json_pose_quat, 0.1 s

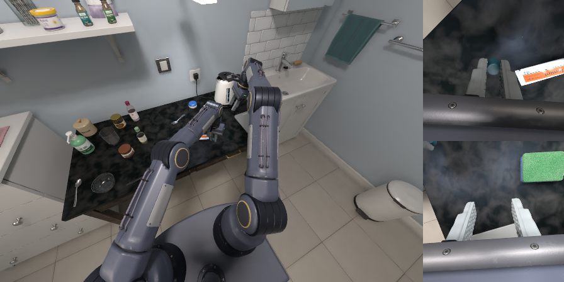R 597 -430 183, 7 33 -94, 98 -22 0, 47. L 505 -267 64, 2 -3 -100, 69 73 -1, 16. Camera 42 -35 705, 56 -26 -79, -43 -90 0
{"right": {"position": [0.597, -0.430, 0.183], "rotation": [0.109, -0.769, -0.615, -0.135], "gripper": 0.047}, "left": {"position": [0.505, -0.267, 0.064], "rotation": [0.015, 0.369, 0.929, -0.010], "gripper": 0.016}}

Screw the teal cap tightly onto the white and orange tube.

{"left": {"position": [0.504, -0.253, 0.095], "rotation": [0.014, 0.269, 0.963, -0.030], "gripper": 0.009}}
